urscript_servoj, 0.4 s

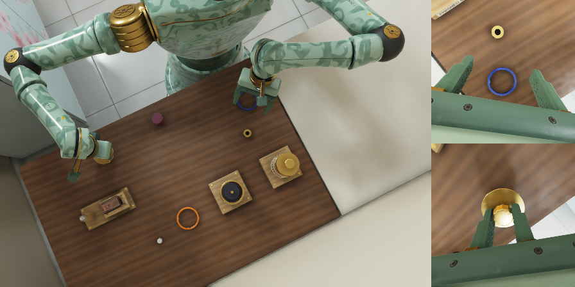R joints 140 101 -113 123 -135 126 5, 376 -472 863, 0 -1 -100, -46 -89 1, 26. L joints 117 23 -86 132 -129 98 41, 409 5 908, 28 -24 -93, -64 -77 0, 86. Torso joints 167. Base. Camera 612 -190 1924, -13 5 -99, 36 93 0
servoj([2.4404, 1.7669, -1.9637, 2.1452, -2.3617, 2.2062, 0.0931]) # right
rq_move(194) # right
servoj([2.0507, 0.4009, -1.5023, 2.3100, -2.2433, 1.7174, 0.7223]) # left
rq_move(56) # left
set_torso([0.167])
set_base([0.000, 0.000, 0.0000])

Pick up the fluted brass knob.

servoj([2.4360, 1.4574, -1.9414, 2.1302, -2.1392, 2.0874, 0.2810]) # right
rq_move(223) # right
servoj([2.0503, 0.4017, -1.5023, 2.3100, -2.2431, 1.7168, 0.7218]) # left
set_base([0.000, 0.000, -0.0003])
